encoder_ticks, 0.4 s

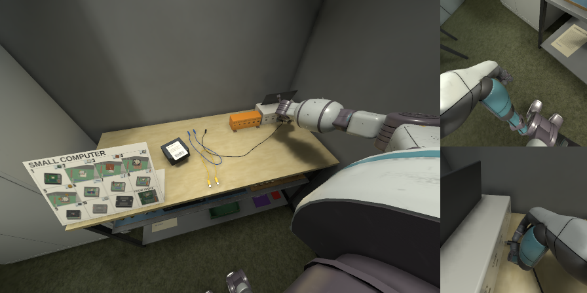R joints 43 73 -47 80 32 -67 145, 621 -820 839, 49 -12 -86, -39 -91 -9, 0, tips 25 43 133, 27 68 136, 9 55 79. L joints -36 14 -1 132 -1 -75 77, 138 238 651, -18 -44 -88, -40 -79 47, 119, tips 21 14 152, 30 -130 154, 6 -130 154. Torso joints 525. Base. Head -31 49. Camera 148 -40 1497, 56 -33 -75, -51 -86 0
2535,2879,1509,2955,2416,1284,3698,0,25,43,133,27,68,136,9,55,79,1639,2208,2031,3545,2041,1200,2924,119,21,14,152,30,-130,154,6,-130,154,525,0,0,2048,1699,2606

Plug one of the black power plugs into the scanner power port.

2544,2868,1511,2941,2413,1283,3688,0,26,48,131,28,63,133,9,55,80,1638,2208,2031,3545,2041,1201,2924,119,21,13,152,30,-130,154,6,-130,154,525,0,0,2048,1699,2606
